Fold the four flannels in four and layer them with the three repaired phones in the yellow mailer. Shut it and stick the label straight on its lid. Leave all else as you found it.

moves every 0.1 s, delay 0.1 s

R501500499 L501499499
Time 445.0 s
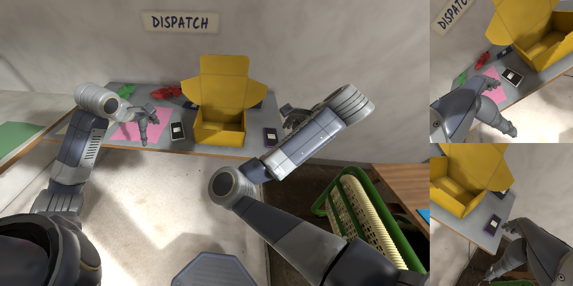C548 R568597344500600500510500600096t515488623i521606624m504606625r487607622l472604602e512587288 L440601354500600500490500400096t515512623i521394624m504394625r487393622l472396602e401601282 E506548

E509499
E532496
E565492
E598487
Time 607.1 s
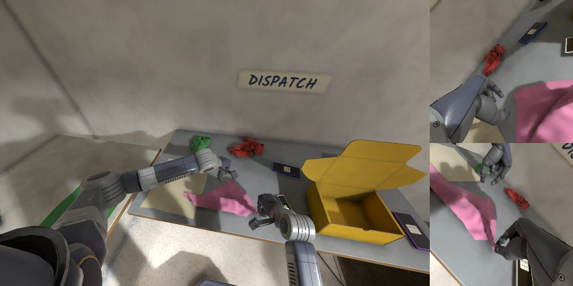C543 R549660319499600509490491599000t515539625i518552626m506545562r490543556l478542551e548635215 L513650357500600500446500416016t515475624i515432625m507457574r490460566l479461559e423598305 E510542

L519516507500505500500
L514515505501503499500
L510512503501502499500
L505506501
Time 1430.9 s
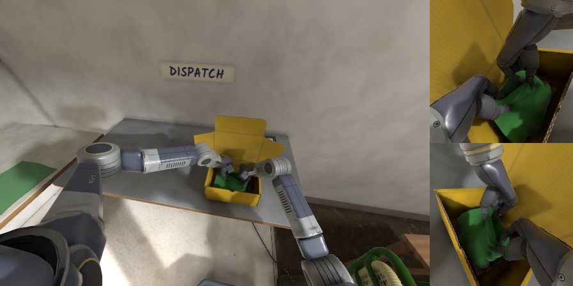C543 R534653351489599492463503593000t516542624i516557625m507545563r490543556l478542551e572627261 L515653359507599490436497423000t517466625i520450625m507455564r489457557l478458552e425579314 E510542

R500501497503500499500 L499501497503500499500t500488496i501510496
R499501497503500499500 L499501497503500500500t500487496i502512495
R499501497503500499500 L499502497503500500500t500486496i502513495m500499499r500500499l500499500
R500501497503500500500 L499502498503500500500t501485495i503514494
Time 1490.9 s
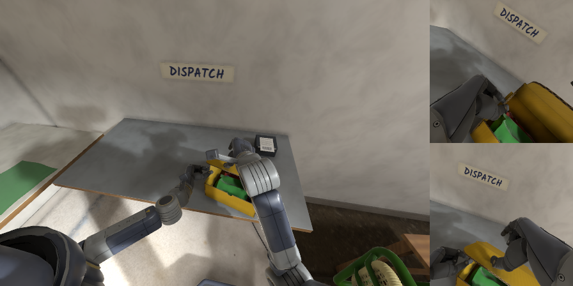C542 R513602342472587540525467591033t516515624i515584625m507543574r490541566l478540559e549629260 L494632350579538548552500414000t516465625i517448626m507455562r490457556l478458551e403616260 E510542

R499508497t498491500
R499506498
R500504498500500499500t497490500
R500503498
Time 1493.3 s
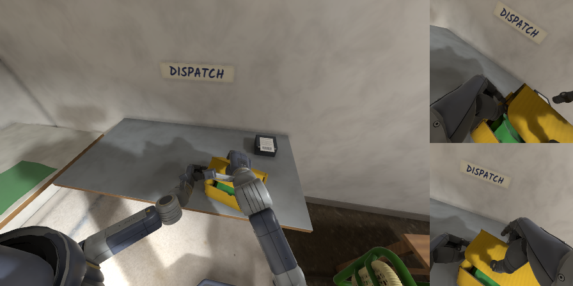C543 R512613340473586544524462589042t513507624i515584625m507543574r490541566l478540559e553634247 L494632350579538548552500414000t515465625i517448626m507455562r490457556l478458551e403616260 E510542

R502508502502500499500t499501500
R502506501502500500500t499501500
R502504501t500502500
Rt500503500
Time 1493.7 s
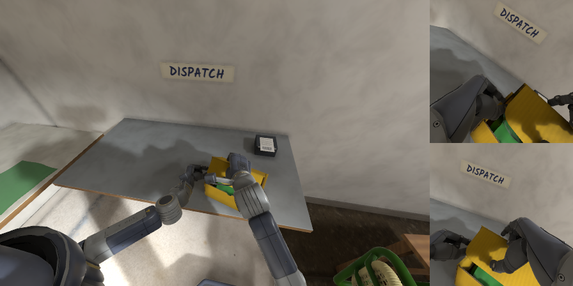C543 R513617341473585546524460588041t514507624i515584625m507543574r490541566l478540559e554635244 L494632350579538548552500414000t516464625i516448626m507455562r490457556l478458551e403616260 E510542

hold
Rt500504500
Rt500504500 Lt498490497i501508497
Rt500505500 Lt499498499i500502499
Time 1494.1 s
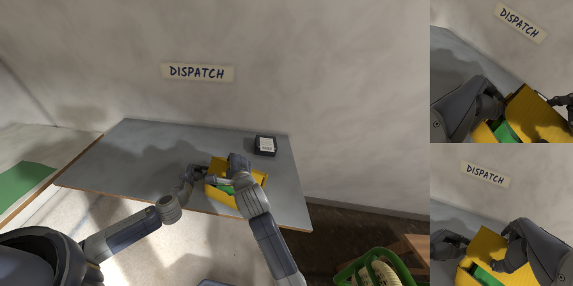C542 R513617341473585546524460588041t514508624i515584625m507543574r490541566l478540559e554635243 L494632350579538548552500414000t516464625i516448626m507455562r490457556l478458551e403616260 E510542

R501500499 Lt500501500i500499500
Rt501505500 Lt500503500i500498500
Rt501505500 Lt500504500i500498500
Lt500505500i499494500m500500501r500500501l500500501
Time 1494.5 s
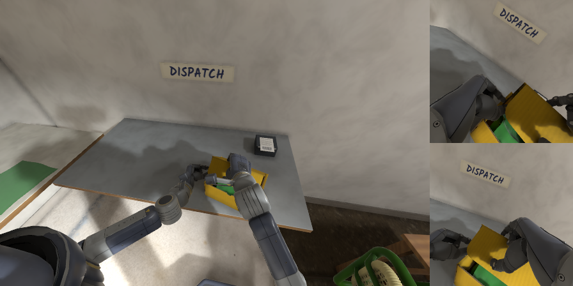C542 R513617341473585546524460588039t515510624i515584625m507543574r490541566l478540559e554635244 L494631350580538547551500414001t516466625i516445626m507455562r490457556l478458551e403616261 E510542

Rt501504500 Lt500503500i499492499m500501505r500503503l501502503
Rt501504500 Lt499500499i499494499m500503506r500502506
Li500497500m500501505r500501504l501503504
Rt501504500 Lm500502505r500500503l500501505
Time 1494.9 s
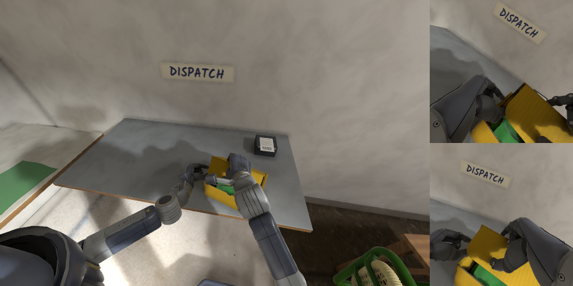C542 R513617341473585546524460588038t516511624i515584625m507543574r490541566l478540559e554635244 L494632350580538547551500414006t515469624i515438625m507457568r490459561l479461555e403616261 E510542

Lt500499500i500501500r500500502
Lm500501503r500500502
L500499498m499500502r500500502l500500502
L498497495r500500502
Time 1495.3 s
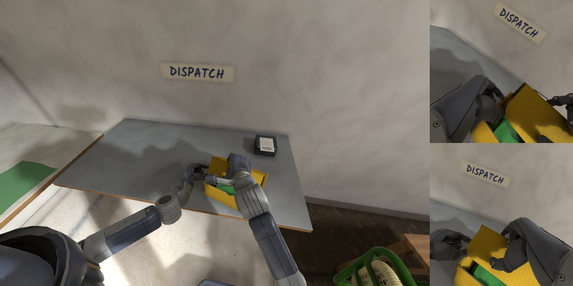C542 R513617341473585546524460588037t517511624i515584625m507543574r490541566l478540559e554635244 L494632350580538547551500414004t515468624i516439625m507458572r490459563l478461558e403616261 E510542

L495494492m500499502r500500502
L491492490
L487490489r500501501
Rt499503500 L485489490r500501501
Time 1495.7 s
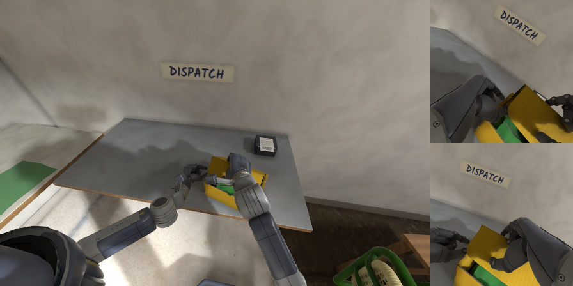C542 R513617341473585546524460588037t517511624i515584625m507543574r490541566l478540559e554635244 L491629347580538547551500414005t515468624i515439625m507457574r490459565l478461560e400614258 E510542

L483490493500501500500e483481494
Rt499502500 L483491498499503503500
L482491502498505505500
L482492504497505506500
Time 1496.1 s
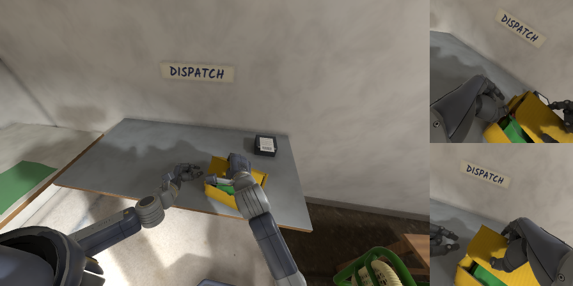C542 R513617341473585546524460588037t517511624i515584625m507543574r490541566l478540559e554635244 L484625345580541545549500413005t515468624i515439625m507457574r490460566l478461560e393605256 E510542

L481493504497505506500
L480493504497505506500
Rt499501500 L480494505497505505500
L483496504498504504500
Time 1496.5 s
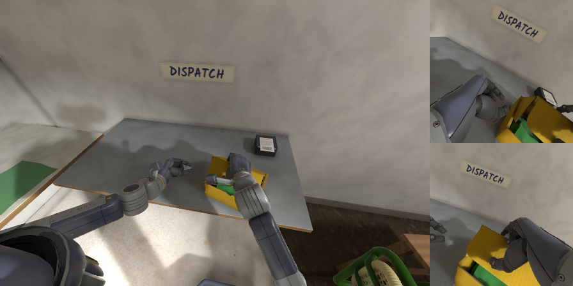C542 R513617341473585546524460588037t517511624i515584625m507543574r490541566l478540559e554635244 L475622347579550536542500409005t515468624i515439625m507457574r490460566l478461560e384587260 E510542

L488497503499503503500
hold
L499499499500500501500
L501500499
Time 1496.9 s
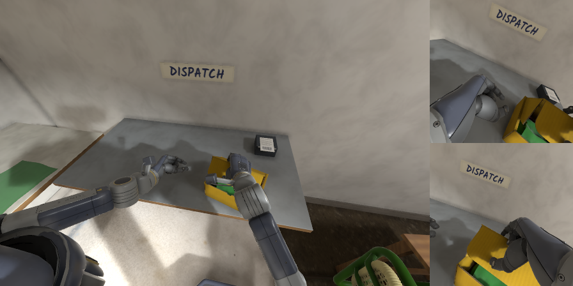C542 R513617341473585546524460588037t517511624i515584625m507543574r490541566l478540559e554635244 L470622348578553532538500408005t515468624i515439625m507457574r490460566l478461560e381577261 E510542

L501500499
Rt498500500
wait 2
L502500499
Le500498503
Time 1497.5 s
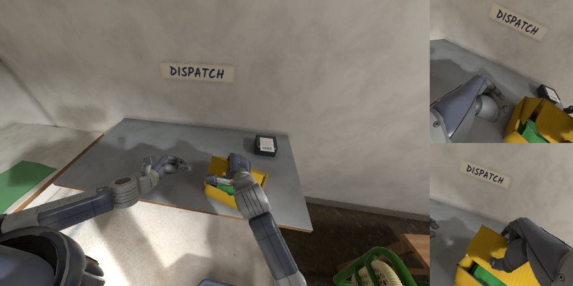C542 R513617341473585546524460588037t517511624i515584625m507543574r490541566l478540559e554635243 L470622348578553533539500408005t515468624i515439625m507457574r490460566l478461560e381577261 E510542

hold
hold
R501500500501500499500t498502500i500498500
R501501500t499505500i501495500m500500499
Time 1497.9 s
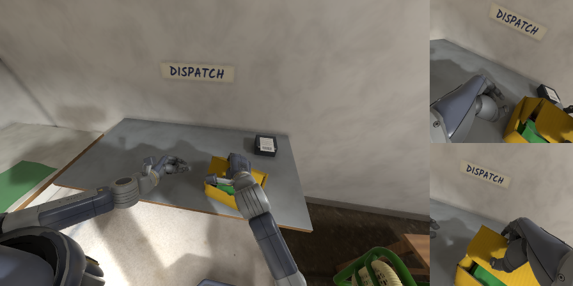C542 R513617341474585546524460588038t517511624i515584625m507543574r490541566l478540559e554635244 L471622348578553533539500408005t515468624i515439625m507457574r490460566l478461560e381576262 E510542

R502501500502500500500t499511500i501489500m500500497r500500498l501500498
R502502501502500500500t500516499i502485499r500500497
R502503501502500499500t499513499i501488499m500500497l501501497
R502504501503500499500m500500497r500500497
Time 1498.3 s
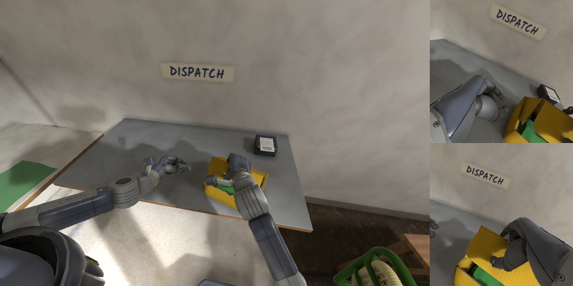C542 R513618342474584548524458587026t517518625i516575625m507543572r490541564l479540557e554635242 L470622348578553533539500408005t515468624i515439625m507457574r490460566l478461560e381576262 E510542

R501504501m500500497r500500497l500500498
R502504500502500499500t498504500i499497500m500500497l500500498
R502505501503501499500t498503499i499499500m500500497r500501497l500500498 L501499499
R503507501t498502499i499500500m500501499r500501499
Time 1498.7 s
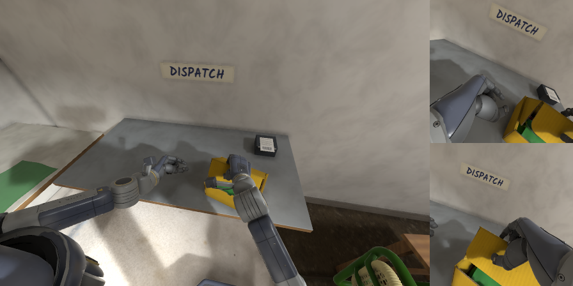C542 R513619342475583550523455586023t517520624i516572625m507543569r490540561l479540555e555636241 L470622348578553533539500408005t515468624i515439625m507457574r490460566l478461560e381576262 E510542

R502507501502500500500i500501500m500500501r500501500l500500501
R502508501t498501500m500500502r500500502
R502508501502500499500t498500500i500501500m500500503r500500503l500499502
R502508500502500499500r500499503l501499502
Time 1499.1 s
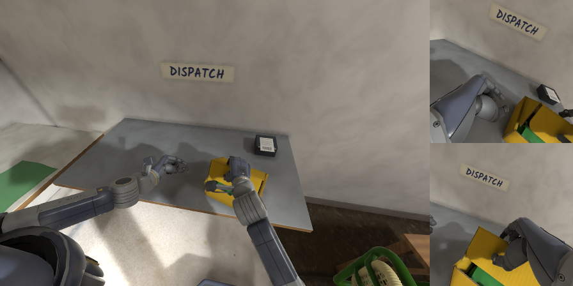C542 R514622343476582553524452585024t517519624i515573625m507544569r490541560l478540555e556636237 L470622348578553533539500408005t515468624i515439625m507457574r490460566l478461560e381576262 E510542

R502508500502500499500t498496500i500505500m500500505l500500502
R502507500503500500500t497492500i500507500r500500503l500500502
R501507499503500500500t497492500r500500504
R501506498502500499500t496494500r500500504l501499502
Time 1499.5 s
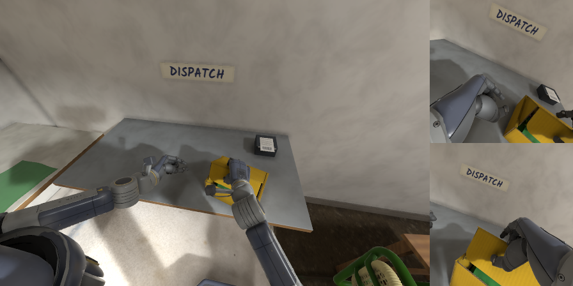C542 R514624343476580555523449583033t517513624i515579625m507543573r490541563l478540558e557636234 L471622348578553533539500408005t515468624i515439625m507457574r490460566l478461560e381576262 E510542

R501505498502500499500t496496500r500500504l501500501
R502504499502500500500t496498500r500500504l501500501
R502503499502500500500t496500500l500500501
R502502499t496502500
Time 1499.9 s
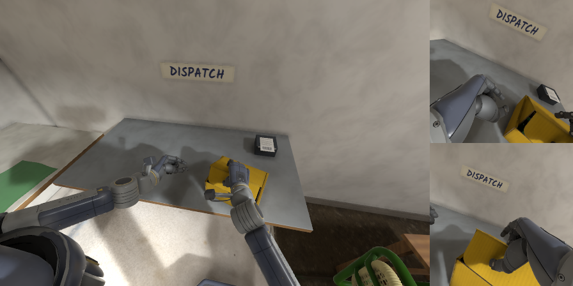C542 R514626343477579557523447582039t516508624i515581625m507544574r490540567l479539559e557636232 L471622348578553533539500408005t515468624i515439625m507457574r490460566l478461560e381576262 E510542

Rt495504500r499500500
Rt495505500
R502501500t495506500
Rt495506500r500500499
